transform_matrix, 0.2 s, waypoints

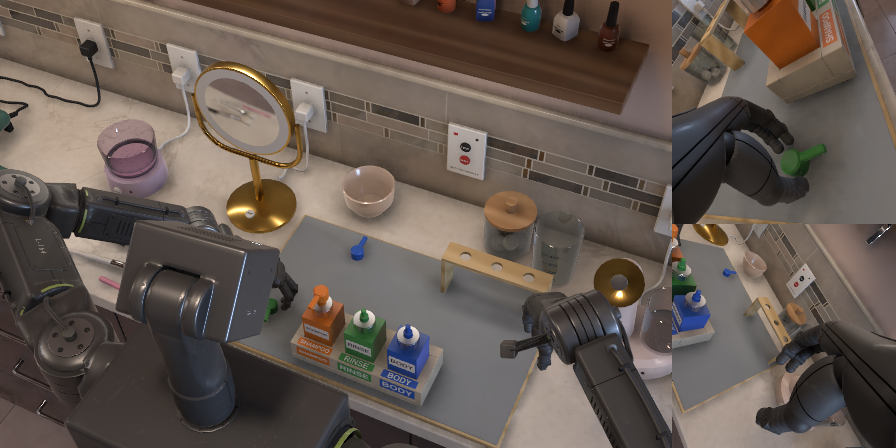R 393 -271 1135, 0 0 -100, 87 50 1, 46, tips 12 10 104, 20 68 105, 5 69 106, -8 34 55, -18 33 50. L 450 204 890, -1 0 -100, -47 88 1, 34, tips 13 -16 104, 20 -62 105, 5 -62 105, -8 -33 56, -18 -32 50. Base. Camera -331 -415 2192, 57 34 -75, 46 -89 -6
right matrix: -0.497 0.868 0.004 0.393 0.868 0.497 0.005 -0.271 0.002 0.006 -1.000 1.135; gripper: 0.046; thumb: 0.012 0.010 0.104; index: 0.020 0.068 0.105; middle: 0.005 0.069 0.106; ring: -0.008 0.034 0.055; little: -0.018 0.033 0.050
left matrix: -0.880 -0.475 -0.006 0.450 -0.475 0.880 0.005 0.204 0.003 0.007 -1.000 0.890; gripper: 0.034; thumb: 0.013 -0.016 0.104; index: 0.020 -0.062 0.105; middle: 0.005 -0.062 0.105; ring: -0.008 -0.033 0.056; little: -0.018 -0.032 0.050
base: 0.000 0.000 0.000

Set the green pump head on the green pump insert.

right matrix: -0.497 0.868 0.004 0.393 0.868 0.497 0.006 -0.271 0.003 0.006 -1.000 1.135; index: 0.020 0.069 0.105
left matrix: -0.880 -0.474 -0.006 0.450 -0.474 0.880 0.005 0.204 0.003 0.007 -1.000 0.890; gripper: 0.026; thumb: 0.013 -0.020 0.104; index: 0.020 -0.058 0.105; middle: 0.005 -0.059 0.105; ring: -0.009 -0.033 0.055; little: -0.017 -0.032 0.050
